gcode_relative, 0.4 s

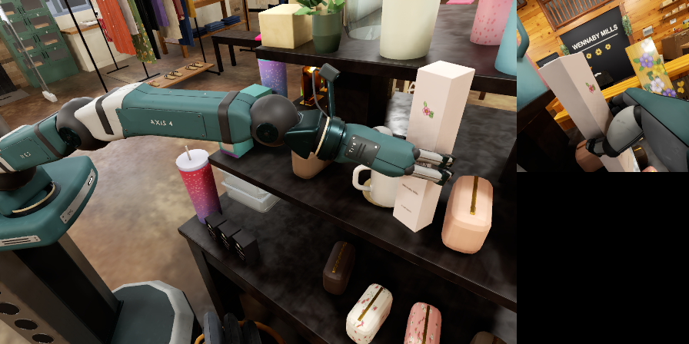R 922 -254 188, 85 32 -41, 36 -93 0, 44, tips 15 17 124, 21 75 125, 4 76 125. Camera 687 -625 474, -4 80 -60, 99 -5 -13

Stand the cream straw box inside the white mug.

G91 G1 X-6.1 Y24.3 Z59.2 A2.8 B-3.4 C0.2 S29.4
